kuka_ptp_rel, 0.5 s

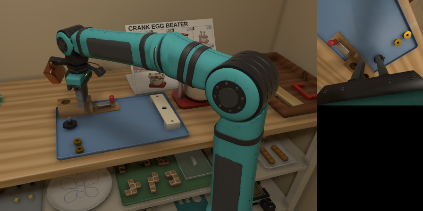R joints -39 1 99 -1 80 -31, 530 376 106, 0 -1 -100, -94 34 -1, 32. Camera -332 316 662, 80 -20 -57, -22 -97 3

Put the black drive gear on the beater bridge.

PTP_REL {A1 -2.86, A2 2.01, A3 0.19, A4 0.02, A5 -2.22, A6 2.86}
